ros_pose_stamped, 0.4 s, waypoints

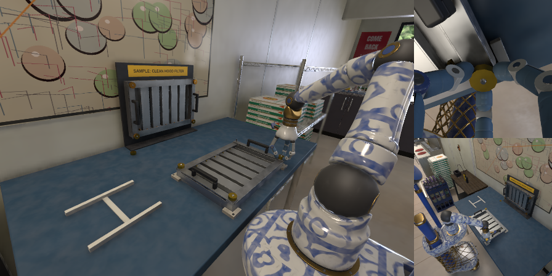R 302 -348 919, 0 1 -100, -83 -56 0, 22, tips 0 -19 146, 17 10 146, -15 10 145. Base. Camera 73 455 1301, 59 -70 -39, -74 -66 7
pose: {position: {x: 0.3018, y: -0.3481, z: 0.9186}, orientation: {x: -0.884, y: 0.468, z: 0.002, w: 0.002}}
gripper: {position: 0.0219}
thumb: {thumb_x: 0.0000, thumb_y: -0.0189, thumb_z: 0.1459}
index: {index_x: 0.0166, index_y: 0.0102, index_z: 0.1455}
middle: {middle_x: -0.0153, middle_y: 0.0104, middle_z: 0.1452}
base: {forward: 0.0000, left: 0.0000, turn_left: 0.000}

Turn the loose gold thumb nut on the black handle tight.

pose: {position: {x: 0.3043, y: -0.3476, z: 0.9186}, orientation: {x: -0.720, y: 0.694, z: 0.002, w: 0.002}}
gripper: {position: 0.0233}
thumb: {thumb_x: 0.0000, thumb_y: -0.0201, thumb_z: 0.1458}
index: {index_x: 0.0173, index_y: 0.0108, index_z: 0.1457}
middle: {middle_x: -0.0168, middle_y: 0.0106, middle_z: 0.1452}
